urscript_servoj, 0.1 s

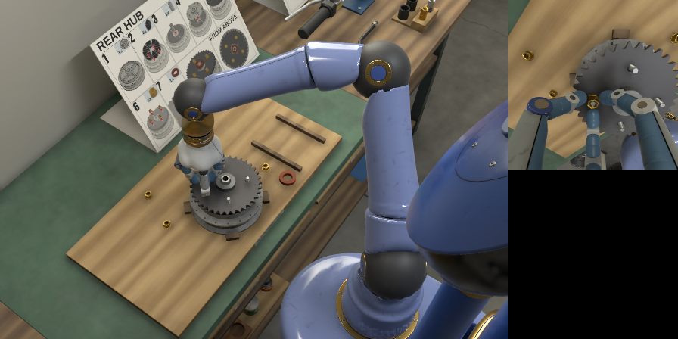R joints 50 39 74 106 -41 68 -161, 486 27 111, 0 0 -100, -94 -34 0, 20, tips 0 -19 146, 16 9 146, -16 9 147. Torso joints 467. Camera -63 538 1157, 37 -46 -80, -77 -63 0
servoj([0.8702, 0.6868, 1.2950, 1.8549, -0.7230, 1.1809, -2.8120])
rq_move(218)
set_thumb([0.000, -0.019, 0.146])
set_index([0.016, 0.009, 0.146])
set_middle([-0.016, 0.009, 0.147])
set_torso([0.467])

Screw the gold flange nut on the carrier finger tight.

servoj([0.8711, 0.6888, 1.2976, 1.8549, -0.7241, 1.1829, -2.8237])
set_thumb([0.000, -0.018, 0.146])
